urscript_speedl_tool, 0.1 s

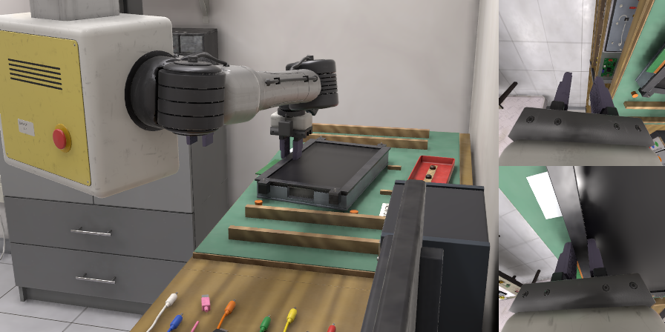R 98 518 1686, 0 100 0, 90 0 -43, 22. L -129 459 1622, 0 100 0, 90 0 -43, 33. Base. Camera 586, -1 31 95, 100 2 0

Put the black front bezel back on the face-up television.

speedl(in_tool([0.000, 0.000, 0.000, 0.00, 0.00, 0.00]), a=5) # right
rq_move(170) # right
speedl(in_tool([0.000, 0.000, 0.000, 0.00, 0.00, 0.00]), a=5) # left
rq_move(167) # left
set_base([0.000, 0.000, 0.00])
